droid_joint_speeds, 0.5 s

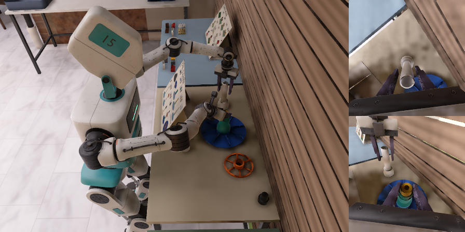R joints 94 -12 -114 67 -117 27 -127, 556 269 160, 46 61 -64, 80 -60 0, 44. L joints 98 50 -115 51 -74 79 -113, 558 491 131, 0 0 -100, 93 -37 0, 59. Torso joints 332. Base. Camera 446 -817 1212, -11 70 -71, 99 11 -5

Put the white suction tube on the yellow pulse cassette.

[0.03, 0.05, 0.01, 0.09, -0.06, 0.02, 0.06, 0.47, 0.05, 0.01, 0.00, 0.03, -0.01, 0.04, 0.05, 0.80, 0.000, 0.000, 0.000, 0.000]
